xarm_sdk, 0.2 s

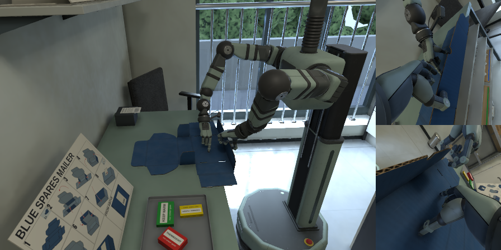R 468 -3 10, 2 0 -100, -2 100 0, 63, tips 13 -12 103, 13 90 103, 5 37 62, -9 34 55. L 389 85 58, 13 -10 -99, -76 63 -16, 30, tips 10 -11 90, 13 -69 92, 5 -37 63, -8 -34 56. Base. Camera 599 1022 693, -3 -88 -48, -100 5 -2
right.set_servo_cartesian([467.5, -3.0, 9.7, 179.8, 1.3, -178.9])
right.set_gripper_position(661)
right.move_thumb(13.1, -11.9, 102.8)
right.move_index(12.7, 90.0, 103.4)
right.move_middle(5.4, 36.7, 62.4)
right.move_ring(-8.6, 33.8, 55.4)
left.set_servo_cartesian([389.5, 85.4, 58.5, -170.6, 0.3, -129.5])
left.set_gripper_position(311)
left.move_thumb(9.6, -10.8, 90.3)
left.move_index(12.9, -69.4, 91.7)
left.move_middle(5.0, -36.5, 62.8)
left.move_ring(-8.4, -34.2, 55.6)
base.move(0.0, 0.0, 0.0)

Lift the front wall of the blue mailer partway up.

right.set_servo_cartesian([465.4, -5.0, -4.5, 179.7, 0.7, -178.8])
right.set_gripper_position(507)
right.move_thumb(10.2, 0.2, 105.8)
right.move_index(15.1, 89.0, 104.4)
right.move_middle(5.4, 36.8, 62.4)
right.move_ring(-8.7, 33.7, 56.0)
left.set_servo_cartesian([364.7, 81.2, 49.7, -168.6, 0.1, -136.1])
left.set_gripper_position(319)
left.move_thumb(11.2, -9.8, 90.3)
left.move_index(12.9, -69.3, 91.7)
left.move_middle(5.9, -36.5, 62.4)
left.move_ring(-8.4, -34.4, 55.7)
